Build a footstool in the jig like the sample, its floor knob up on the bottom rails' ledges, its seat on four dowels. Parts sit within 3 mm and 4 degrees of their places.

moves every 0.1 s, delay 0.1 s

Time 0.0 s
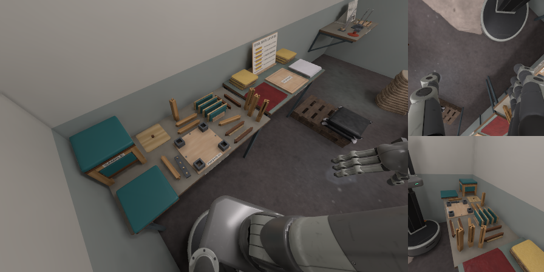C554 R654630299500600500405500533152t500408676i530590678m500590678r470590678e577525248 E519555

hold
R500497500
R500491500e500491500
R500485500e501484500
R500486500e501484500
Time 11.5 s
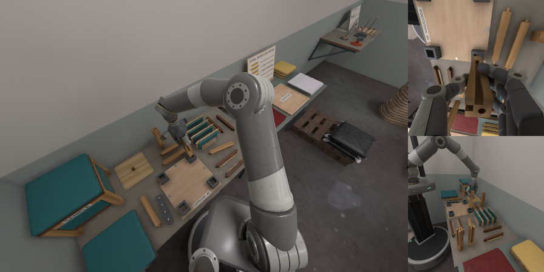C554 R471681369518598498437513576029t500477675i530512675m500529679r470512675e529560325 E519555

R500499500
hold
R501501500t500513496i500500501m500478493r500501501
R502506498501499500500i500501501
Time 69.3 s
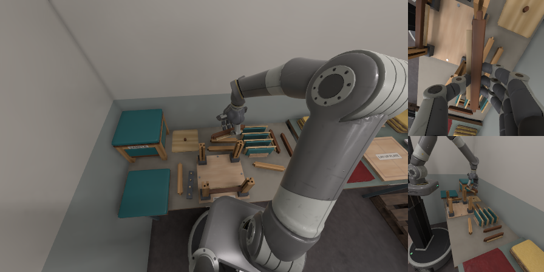C554 R538662375500600500469500595016t500479675i530519678m500519677r470519678e559534297 E519555

R478514474500519500500
R485519481500514500500
R493519491500506500500
R498512498
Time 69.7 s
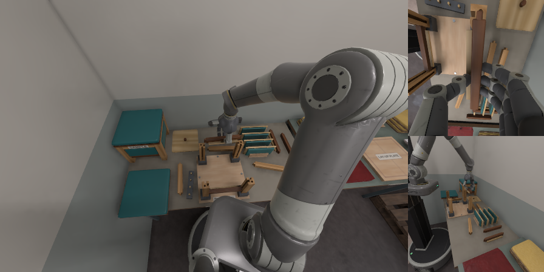C554 R531668367500600500491500600016t500479675i530519678m500519677r470519678e556534298 E519555

hold
hold
hold
R501502499500501503500
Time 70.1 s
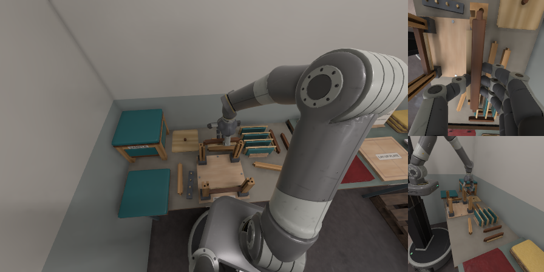C554 R531670366500600500491500600016t500479675i530519678m500519677r470519678e556534298 E519555

R501505498500502505500
R501507498
R500507499
R500505500
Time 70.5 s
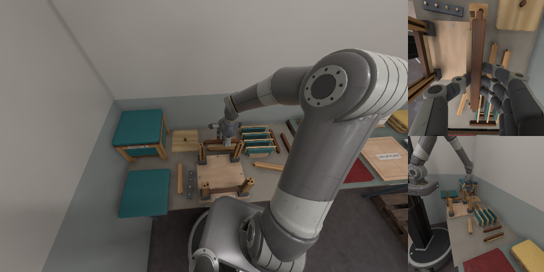C554 R531673366496600500493500600016t500479675i530519678m500519677r470519678e557535299 E519555

R503503500
R503503500500500499500
R500507500500500498500
R498515500501500498500
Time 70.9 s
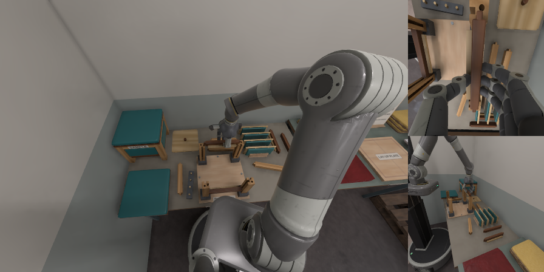C554 R531675366497600500493500600016t500479675i530519678m500519677r470519678e557536301 E519555

R498524500501500498500m500488496
R499530500500500499500
R500532500
R500533500
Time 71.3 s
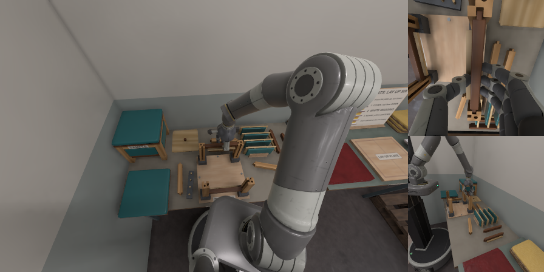C554 R531686366499600500493500600016t500479675i530519678m500519677r470519678e556542309 E519555

R500532499
R500532499
R500533500
R500532500
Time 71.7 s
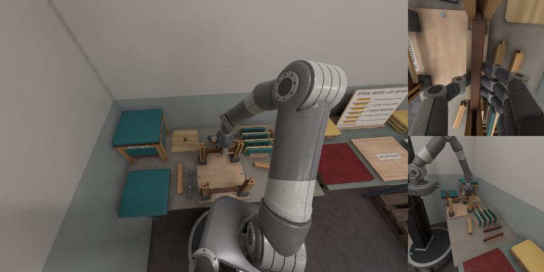C554 R531701366499600500493500600016t500479675i530519678m500519678r470519678e554550318 E519555

R500530500
R500522500
R500514500
R501506500
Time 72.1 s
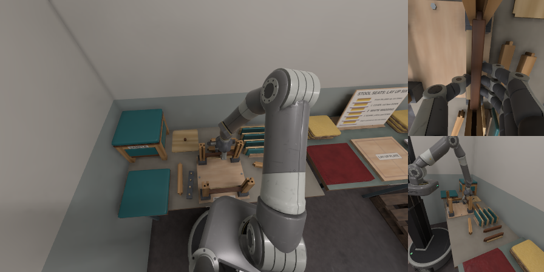C554 R531713366499600500493500600016t500479675i530519678m500519678r470519678e552557324 E519555

R500501500
hold
hold
Rt500519492i500490496m500491497r500490496
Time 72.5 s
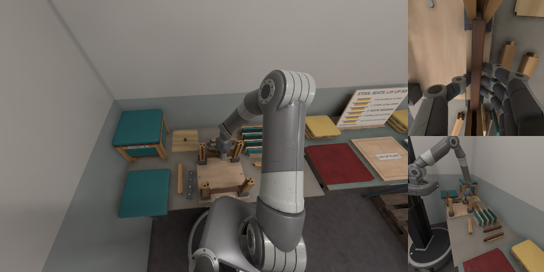C554 R531714366499600500493500600016t500479675i530519678m500519678r470519678e551557325 E519555

Rt500507498i500496499m500497499r500496499
R500499500t500499500i500501500m500501500r500501500
Rt500498500i500502500m500502500r500502500
Rt500497500i500503500m500503500r500503500
R500498499t500496500i500504500m500504500r500504500
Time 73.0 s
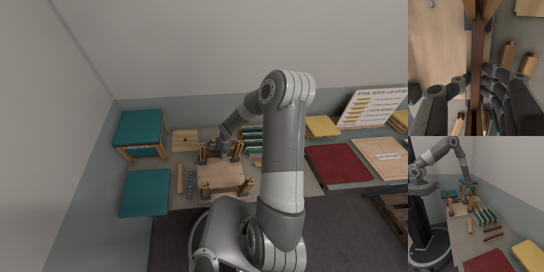C554 R531713366499600500493500600021t500477675i530521678m500521678r470521678e551557324 E519555

R500491499
R500483500i500504500m500503500r500503500
R500471500t500498500m500502500r500502500
R501461500r500502500
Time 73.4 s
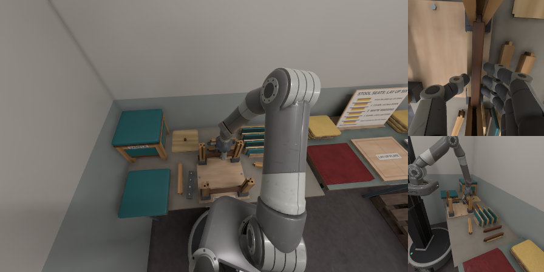C554 R531708366499600500493499600028t500474676i530525678m500524678r470524678e553551320 E519555

R501449501m500501500e511472470
R503442501499501500500t500499500e511470465
R512443506499505500500e510474466
R524449513499509500500e511481472
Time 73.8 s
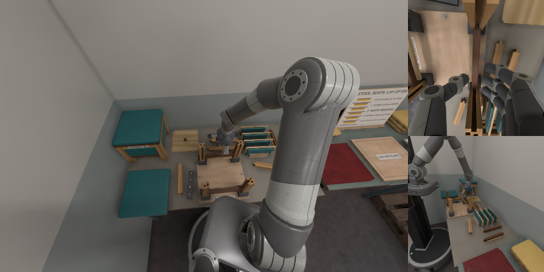C554 R532685366499600501494499600030t500472676i530526678m500525678r470526678e557539305 E519555

R538463521499514500500
R549479526499519500500
R554493527499522500500
R556503527500522500500
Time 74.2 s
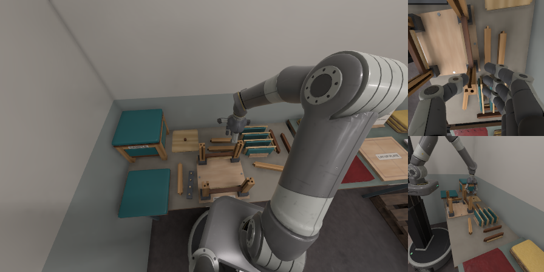C554 R553671377499600500522500597030t500472676i530526678m500526678r470526678e563538302 E519555

R557509526500522500500
R557513524500522500500
R556516522500522499500
R556517521501523499500
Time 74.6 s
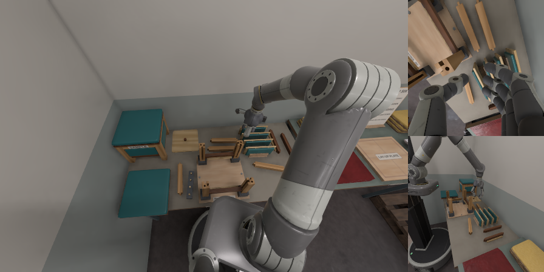C554 R574676386499600500550501587030t500472676i530526678m500526678r470526678e571546310 E519555

R555518520501523499500
R557519519501523499500
R557519517501523500500
R557519515501524500500
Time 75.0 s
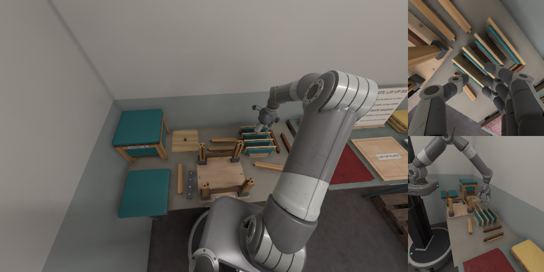C554 R602685396499600500580501560030t500472676i530526678m500526678r470526678e580558319 E519555

R557520513500524499500e524534514
R556523512500524499500
R554528510501523499500
R550534508501521499500
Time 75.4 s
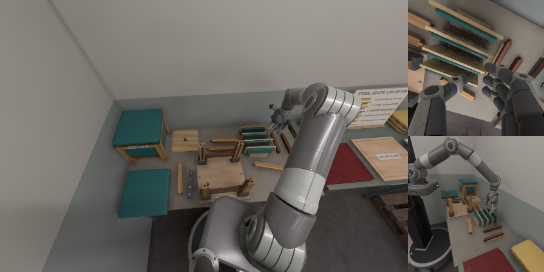C554 R624693400499600499595501531030t500472676i530526678m500526678r470526678e590575325 E519555

R540542506501518499500
R530548504501513499500
R518542502501508499500
R508531501
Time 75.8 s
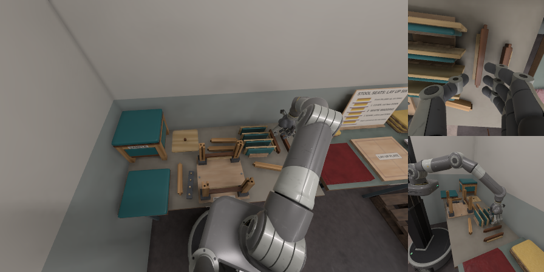C554 R641714402499600499600501506030t500472676i530526678m500526678r470526678e597596329 E519555

R501516501
hold
R499499501501500500500
hold
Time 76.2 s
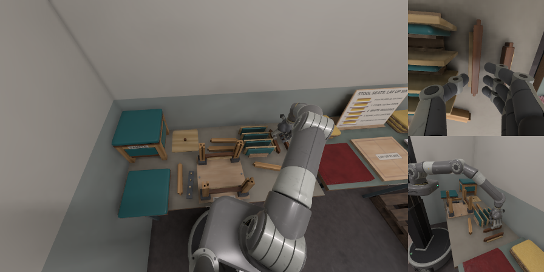C554 R642718403500600499600500506030t500472676i530526678m500526678r470526678e597599330 E519555

R500502500
R500511500
R500519500
R500519501
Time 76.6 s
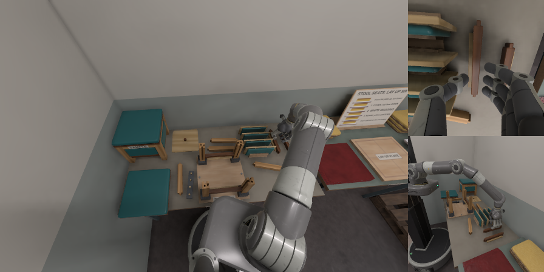C554 R642722403500600500600500506030t500472676i530526678m500526678r470526678e598603331 E519555

R500516501
R500513500
R500512499
R500512500
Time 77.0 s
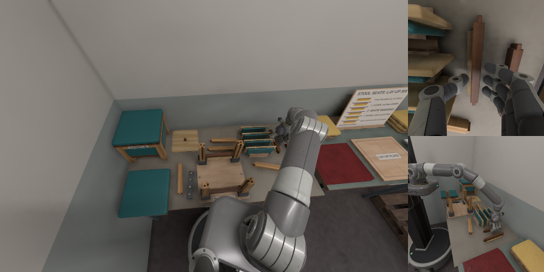C554 R642728403500600500600500506030t500472676i530526678m500526678r470526678e598608331 E519555

R500512500
R500507500
hold
hold
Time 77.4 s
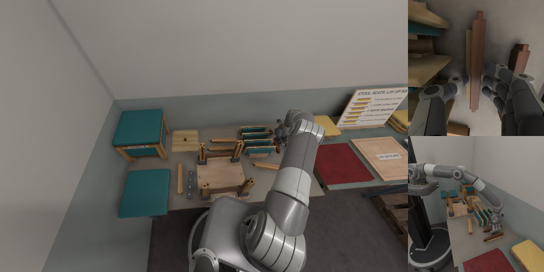C554 R642732403500600500600500506030t500472676i530526678m500526678r470526678e598611331 E519555

hold
Rt500503500i500496500m500496500r500496500
Rt500510500i500495500m500495500r500495500
Ri500495500r500495500
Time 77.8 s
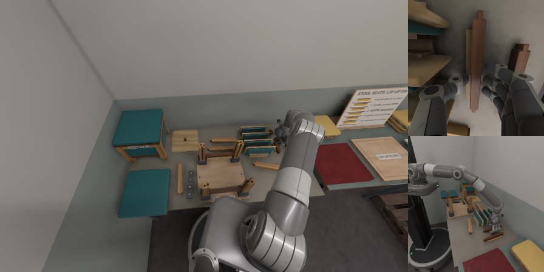C554 R642732403500600500600500506026t500474676i530523678m500523678r470524678e598610331 E519555

Rt500505500i500495500m500495500r500495500
Rt500499500i500495500m500495500r500495500
Rt500505498i500497499m500498499r500497499
Rt500517493i500493497m500494497r500493497
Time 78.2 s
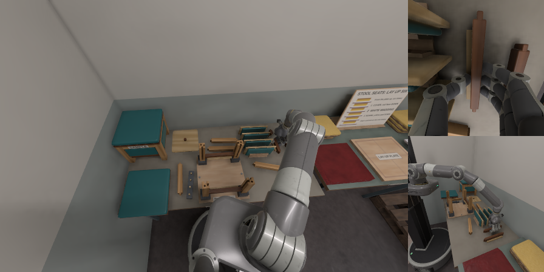C554 R642732403500600500600500506019t500477676i530520679m500520678r470520678e598610331 E519555

Rt500527488i500489495m500489495r500489495
Rt500527488i500488495m500488496r500488495
Ri500487495r500487495
Rm500487495
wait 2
R500489500
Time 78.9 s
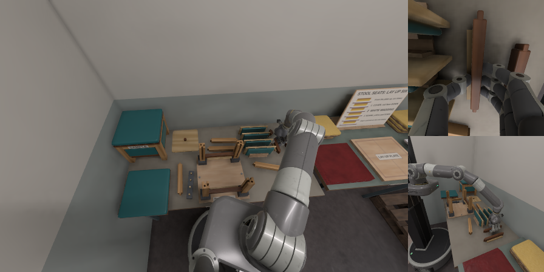C554 R642732403500600500600500506016t500480675i530520678m500520677r470520678e598610331 E519555

R500475500
R499457500
R496447497
R489443491
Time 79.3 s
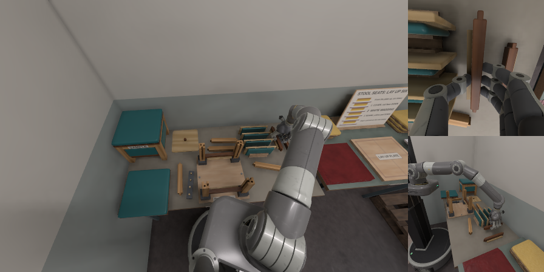C554 R641716402500600500600500506016t500480675i530520678m500520677r470520678e597596330 E519555

R481446484
R473451478
R467457473e483443478
R463464469
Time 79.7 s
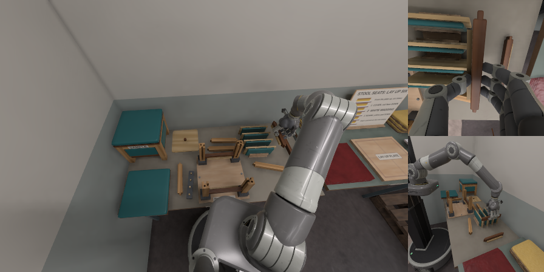C554 R628692392501600501600499506016t500480675i530520678m500520677r470520678e590569322 E519555

R460469467
R457474465
R455478464
R455481463499499501500
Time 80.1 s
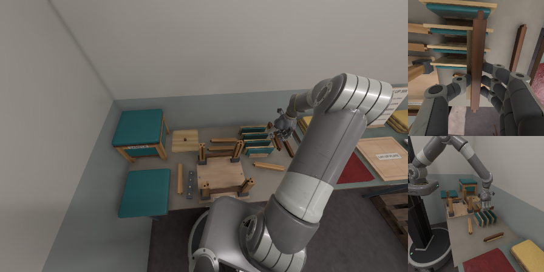C554 R612683379501600501600499506016t500480675i530520678m500520677r470520678e579549310 E519555

R455482462
R455483462
R455483463
R455483463
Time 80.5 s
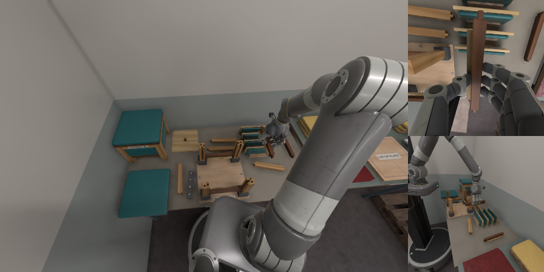C554 R589674360500600501600500507016t500480675i530520678m500520677r470520678e567535297 E519555

R455483462
R455483462499499501500
R455484463
R455487464
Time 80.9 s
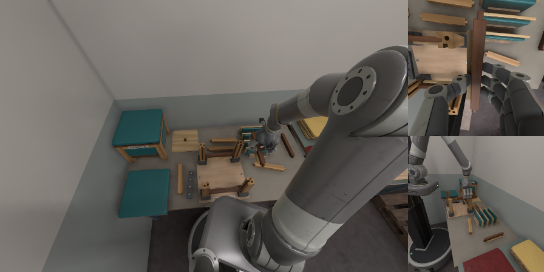C554 R572668346500600501600500508016t500480675i530520678m500520677r470520677e556526280 E519555

R458492466
R472504476
R486515488
R495513497
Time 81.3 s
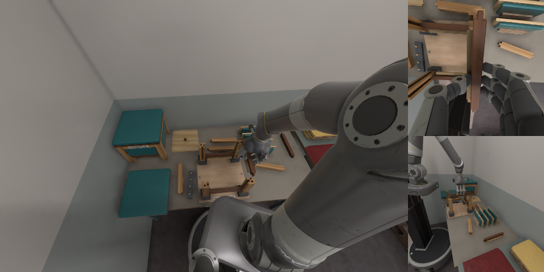C554 R560669336500600501600500508016t500480675i530520678m500520677r470520677e552523273 E519555

hold
R499499499
hold
R500500501
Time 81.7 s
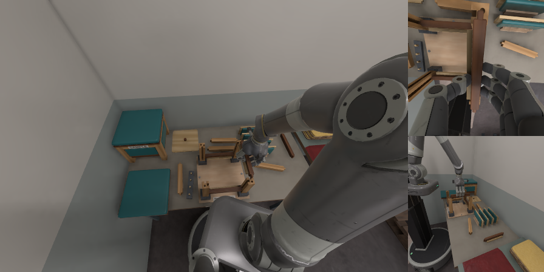C554 R559670335500600500600500508016t500480675i530520678m500520677r470520677e552524274 E519555

R499503502502500500500
R499505501504500500500
R499507500
R500507499
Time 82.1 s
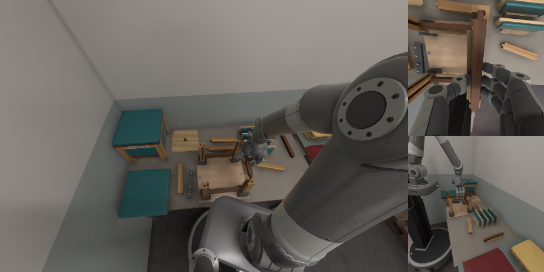C554 R559672336500600504600500508016t500480675i530520678m500520677r470520677e552524275 E519555

R500505498
R501503497
R500503498499500500500
R500506500497500499500
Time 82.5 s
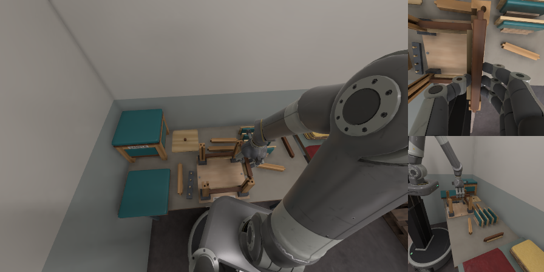C554 R559674335500600503600500508016t500480675i530520678m500520677r470520677e552524277 E519555

R500515502
R500524502499500500500
R500530501
R500532500500500500500
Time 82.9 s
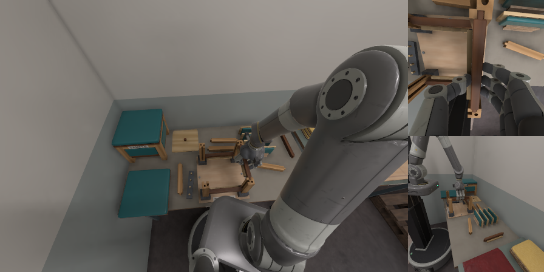C554 R559684335500600500600500508016t500480675i530520678m500520677r470520677e554529288 E519555

R500533500
R500533500
R500533500
R500533500
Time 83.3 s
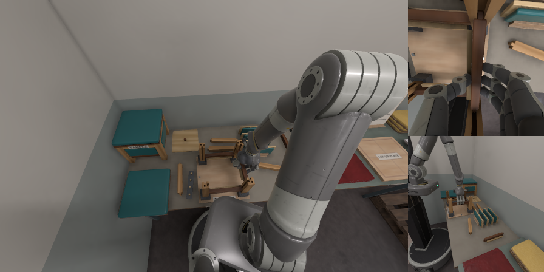C554 R559699335500600500600500508016t500480675i530520678m500520677r470520677e556537303 E519555

R500532500
R500529499
R500522499
R500514499
